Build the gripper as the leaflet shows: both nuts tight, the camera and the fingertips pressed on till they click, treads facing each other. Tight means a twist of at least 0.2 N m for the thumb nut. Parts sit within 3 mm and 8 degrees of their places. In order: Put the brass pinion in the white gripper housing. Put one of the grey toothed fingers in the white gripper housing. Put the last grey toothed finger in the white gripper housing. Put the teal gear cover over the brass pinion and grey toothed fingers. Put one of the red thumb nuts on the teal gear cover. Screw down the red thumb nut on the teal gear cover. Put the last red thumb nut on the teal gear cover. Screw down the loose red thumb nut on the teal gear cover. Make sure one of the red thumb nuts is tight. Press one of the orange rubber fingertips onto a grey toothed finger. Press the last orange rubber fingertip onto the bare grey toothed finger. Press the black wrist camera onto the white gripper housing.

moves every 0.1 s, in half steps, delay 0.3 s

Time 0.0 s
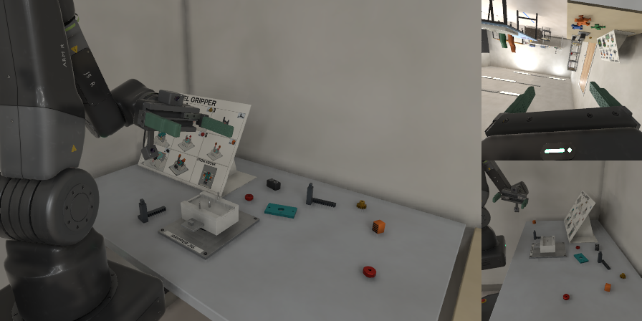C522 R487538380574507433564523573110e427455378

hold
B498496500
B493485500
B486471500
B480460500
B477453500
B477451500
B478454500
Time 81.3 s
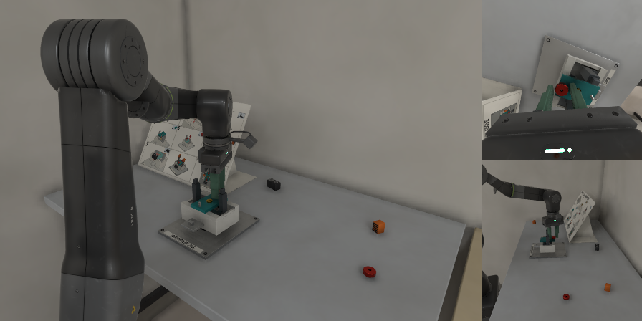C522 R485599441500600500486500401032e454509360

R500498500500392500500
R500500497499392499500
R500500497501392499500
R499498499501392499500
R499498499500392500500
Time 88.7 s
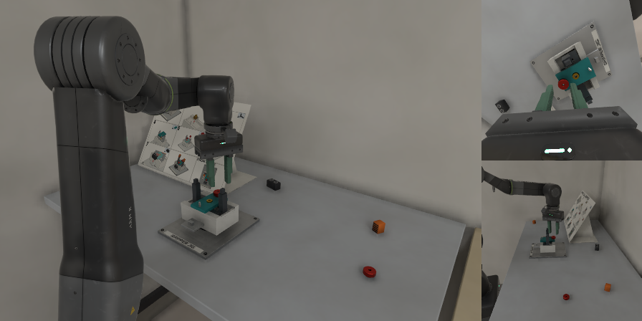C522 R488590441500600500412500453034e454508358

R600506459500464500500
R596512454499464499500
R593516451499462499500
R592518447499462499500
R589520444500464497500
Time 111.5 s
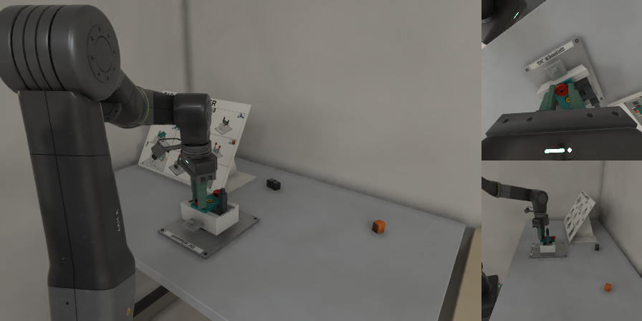C522 R475599428501600500462500593025e450506346

R501500499501608499500
R501500499501608499500
R501500499501608499500
R501498499503608500500
R501500499503608500500
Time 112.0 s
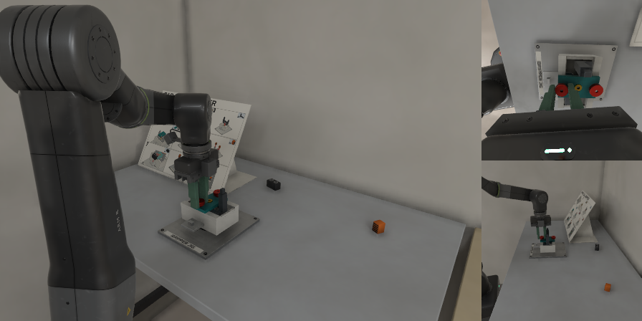C522 R475599428500600500569500572025e450506346

R501500499500608500500
R501500499500608500500
R501498499500608500500
R501500499500610500500
R501500499500610500500
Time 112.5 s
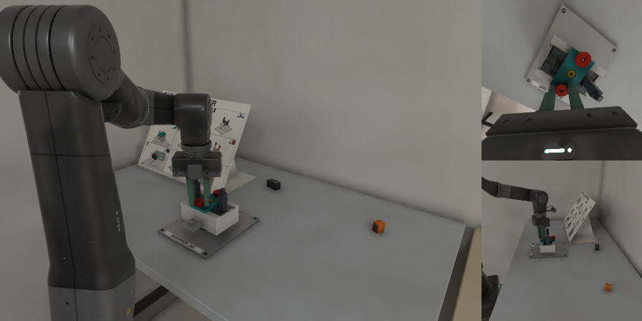C522 R475599428500600500599500487025e450506346

R501500499500608500500
R501498499501608499500
R501500499503608500500
R501500499503608500500
R501500499501608501500
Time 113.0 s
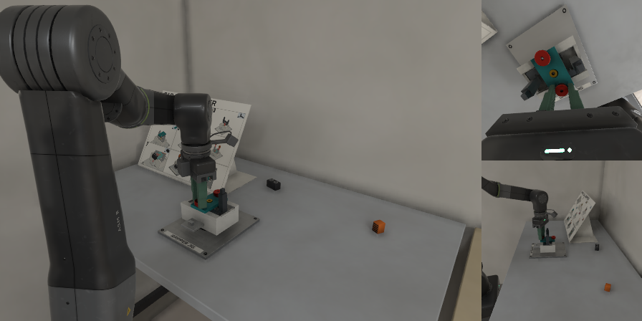C522 R475599428500600500538500408025e450506346

R501498499501608501500
R501498499501608499500
R501500499501608499500
R501498499501608499500
R501498499501602499515
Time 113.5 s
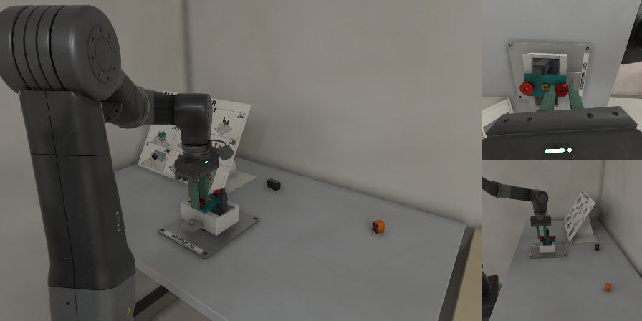C522 R475599428500600500440500420025e450506346

R501498499501562499508
R501498499501520499500
hold
hold
hold
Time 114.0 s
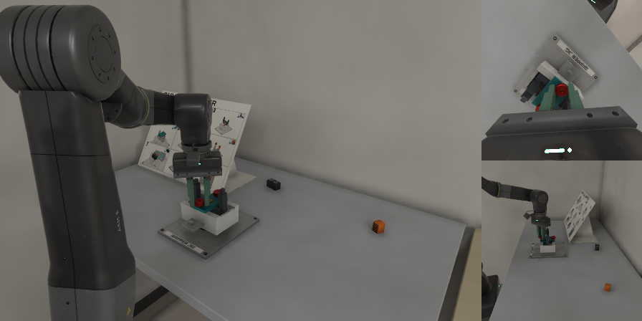C522 R475600428500600500401500488027e450506346

R500500500500500500500
hold
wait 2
R499500499500454500500
R499500499500406500500
R500498500500392500500
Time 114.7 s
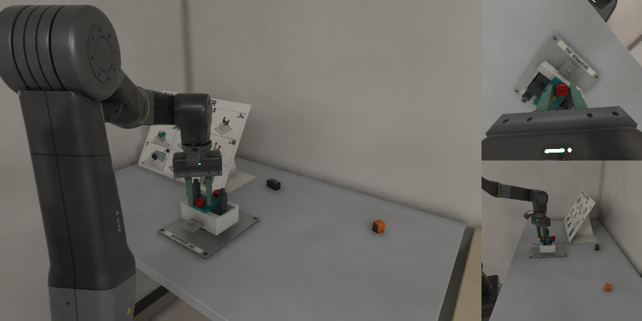C522 R475599428501600500401501488033e450506346

R501498499500392500500
R501500499500392500500
R499500499499392499500
R499500499499392499500
R500500500500392500500
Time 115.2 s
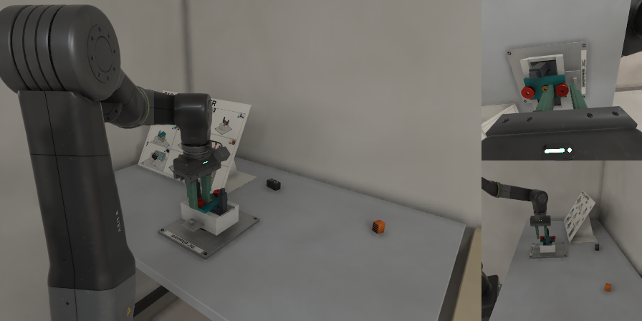C522 R475599428500600501446501416033e450506346

R501500499500392500500
R500498500500392500500
R500498500499392499500
R500500500499392499500
R499500499500392500500
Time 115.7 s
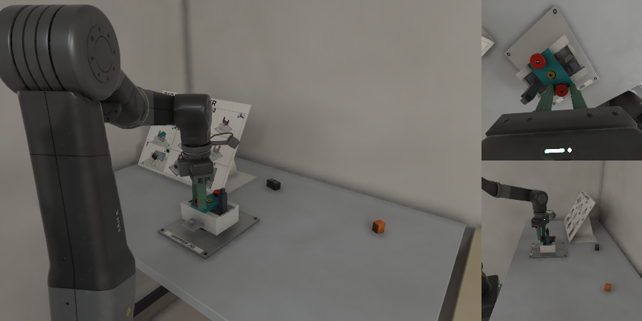C522 R475600428501600501545500411033e450505346

R500500497500392500500
R501498499499392499500
R500498500499392499500
R500500500500392500500
R500500497500392500500
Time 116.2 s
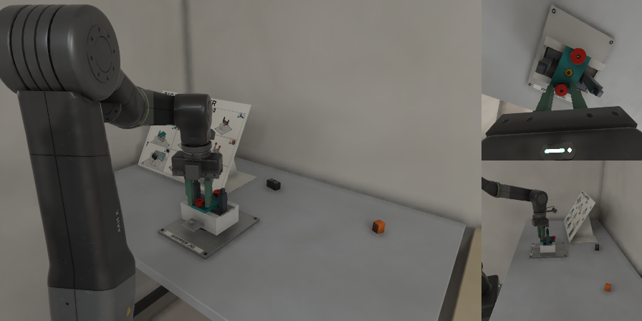C522 R475600428500600501600500494033e450505346

R500500497499392499500
R500498500499392499500
R500498500500392500500
R500500500500392500500
R499500499500392500500
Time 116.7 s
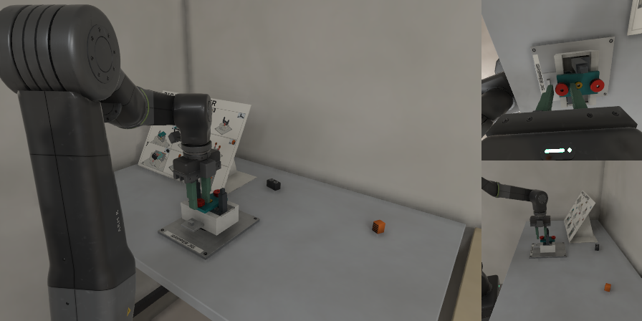C522 R475599428501600500546499589033e450506346

R500500500500392500500
R501498499500392500500
R501500499499392499500
R499500499499392499500
R499500499500398500500
